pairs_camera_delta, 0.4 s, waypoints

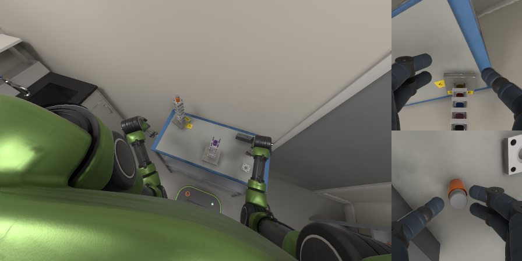R 374 136 886, -4 53 85, -64 63 -43, 29, tips 0 -24 145, 12 23 146, -12 22 146. L -284 -3 836, 24 30 92, -64 -67 38, 58, tips 0 38 145, 12 -37 146, -12 -37 147. Base. Camera 910, 0 -49 -87

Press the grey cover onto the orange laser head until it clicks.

R: position x=-16 y=+9 z=-22 rotation rx=-0.1 ry=+0.0 rz=+0.0 grip=+1 thumb thumb_x=+0 thumb_y=+0 thumb_z=+0 index index_x=+0 index_y=-1 index_z=+0 middle middle_x=+0 middle_y=+0 middle_z=+0 | L: position x=+0 y=+0 z=+1 rotation rx=+0.1 ry=+0.5 rz=+0.4 grip=+1 thumb thumb_x=+0 thumb_y=+0 thumb_z=+0 index index_x=+0 index_y=+0 index_z=+0 middle middle_x=+0 middle_y=+0 middle_z=+0 | base forward=+0 left=+0 turn_left=+0.0
